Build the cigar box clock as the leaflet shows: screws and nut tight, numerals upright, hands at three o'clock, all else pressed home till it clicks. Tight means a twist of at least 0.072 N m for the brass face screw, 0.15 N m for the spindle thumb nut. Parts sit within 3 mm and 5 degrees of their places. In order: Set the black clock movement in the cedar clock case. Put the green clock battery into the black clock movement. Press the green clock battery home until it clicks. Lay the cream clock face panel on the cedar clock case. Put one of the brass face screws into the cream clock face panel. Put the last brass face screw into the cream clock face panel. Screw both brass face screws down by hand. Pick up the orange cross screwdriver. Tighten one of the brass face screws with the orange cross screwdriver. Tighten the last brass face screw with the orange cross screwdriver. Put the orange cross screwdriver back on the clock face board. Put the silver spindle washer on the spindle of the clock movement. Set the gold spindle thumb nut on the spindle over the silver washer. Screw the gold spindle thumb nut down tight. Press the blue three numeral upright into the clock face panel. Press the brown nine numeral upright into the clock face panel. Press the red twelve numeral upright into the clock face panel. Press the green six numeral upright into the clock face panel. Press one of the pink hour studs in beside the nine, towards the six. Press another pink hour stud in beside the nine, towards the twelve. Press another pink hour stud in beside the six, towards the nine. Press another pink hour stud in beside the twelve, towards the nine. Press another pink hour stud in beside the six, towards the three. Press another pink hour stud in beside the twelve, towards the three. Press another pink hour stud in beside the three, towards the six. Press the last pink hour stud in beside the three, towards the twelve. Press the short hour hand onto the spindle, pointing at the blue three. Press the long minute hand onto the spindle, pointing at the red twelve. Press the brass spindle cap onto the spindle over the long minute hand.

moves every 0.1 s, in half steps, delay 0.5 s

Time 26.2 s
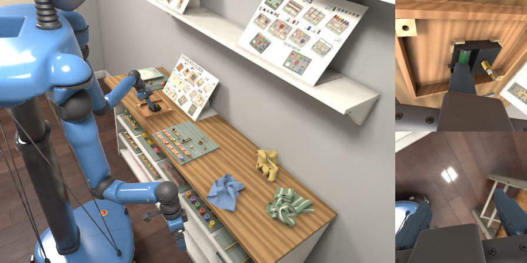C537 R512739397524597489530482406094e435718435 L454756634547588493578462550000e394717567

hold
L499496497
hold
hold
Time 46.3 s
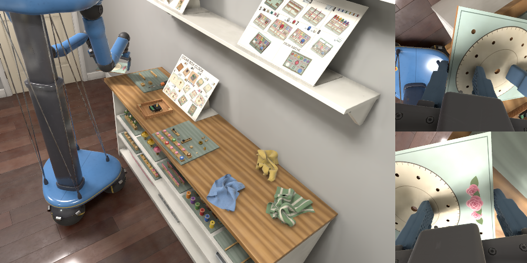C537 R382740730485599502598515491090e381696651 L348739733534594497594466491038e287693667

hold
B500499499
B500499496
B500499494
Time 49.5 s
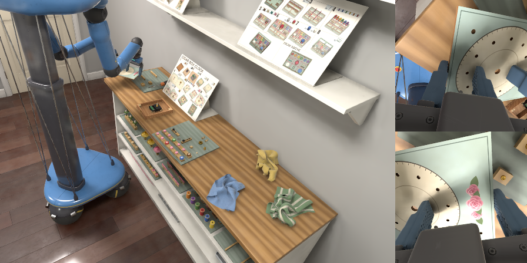C537 R411740716485599504594515471090e395696638 L377740726532594490590466473038e306693672

B501497486
B500497488
B500498490
B500498493
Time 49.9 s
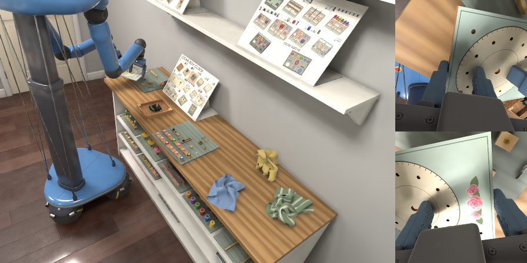C537 R417740711486599505593515466090e397696634 L384740723532594489589466468038e311693673

B500499495
hold
B500500498
B500499497
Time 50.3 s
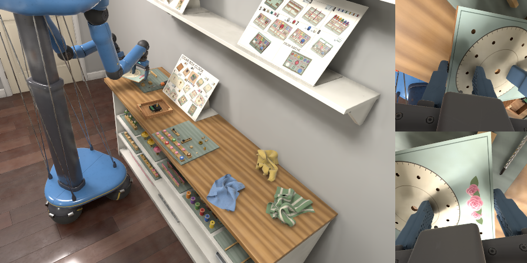C537 R423740707486599506591515462090e400696631 L390740721531594487587466465038e314693674

B501498495
B501498492
B500498489
B500497487
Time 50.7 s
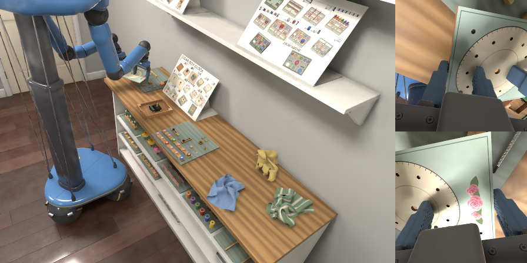C537 R424740706486599506591515461090e400696631 L392739719531594487587466463038e315693674

B501496486
B501496485
B500497484
B500497484
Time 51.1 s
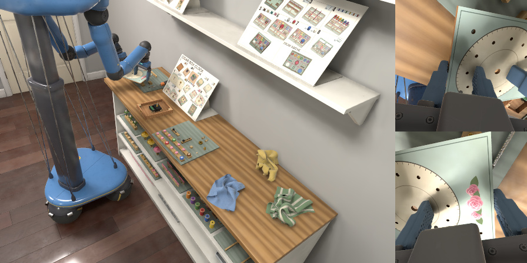C537 R427740703486599506590515459090e401696629 L396740718531594486586466461038e318693674

B501496484
B501496484
B500497486
B500497488
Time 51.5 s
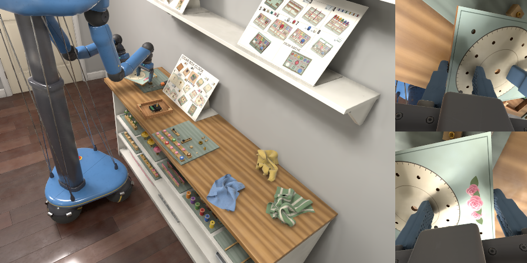C537 R433740698486599507588515455090e404696625 L402740714530594485584466457038e322693674

B500497489
B500498491
L503498497 B500499494
hold
